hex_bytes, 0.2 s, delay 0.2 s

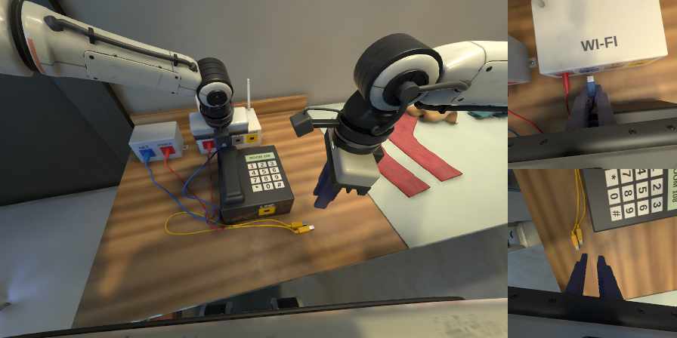R 147 336 200, 0 100 1, 17 -1 99, 20. L -90 380 395, -7 94 33, 98 0 21, 14. Base. Head -4 50. Camera 424, 0 77 64, 100 0 0

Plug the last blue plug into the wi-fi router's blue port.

82D7878B27ED7F16C3D7B800800800800800800FFF800800800800800
